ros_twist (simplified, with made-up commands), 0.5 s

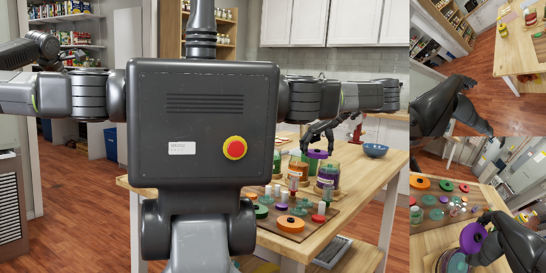R 438 -506 167, 1 1 -100, 18 98 1, 73, tips 15 2 125, 24 90 125, 6 90 125, -10 42 56, -22 42 51. L 410 362 321, 0 0 -100, -97 25 0, 96, tips 15 12 123, 21 -106 124, 4 -106 125, -13 -107 122, -28 -104 102. Base. Camera -704 87 480, 97 -14 -21, -14 -99 3

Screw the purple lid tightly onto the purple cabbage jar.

right_twist: {linear: {x: -0.005, y: -0.096, z: -0.018}, angular: {x: 0.00, y: 0.01, z: -0.08}}
right_gripper: {position: 0.058}
right_thumb: {thumb_x: 0.000, thumb_y: 0.000, thumb_z: 0.000}
right_index: {index_x: 0.000, index_y: 0.000, index_z: 0.000}
right_middle: {middle_x: 0.000, middle_y: 0.000, middle_z: 0.000}
right_ring: {ring_x: 0.000, ring_y: 0.000, ring_z: 0.000}
right_little: {little_x: 0.000, little_y: 0.000, little_z: 0.000}
left_twist: {linear: {x: 0.001, y: -0.001, z: 0.000}, angular: {x: 0.00, y: 0.00, z: 0.00}}
left_gripper: {position: 0.096}
left_thumb: {thumb_x: 0.000, thumb_y: 0.000, thumb_z: 0.000}
left_index: {index_x: 0.000, index_y: 0.000, index_z: 0.000}
left_middle: {middle_x: 0.000, middle_y: 0.000, middle_z: 0.000}
left_ring: {ring_x: 0.000, ring_y: 0.000, ring_z: 0.000}
left_little: {little_x: 0.000, little_y: 0.000, little_z: 0.000}
cmd_vel: {linear: {x: 0.000, y: 0.000}, angular: {z: 0.000}}
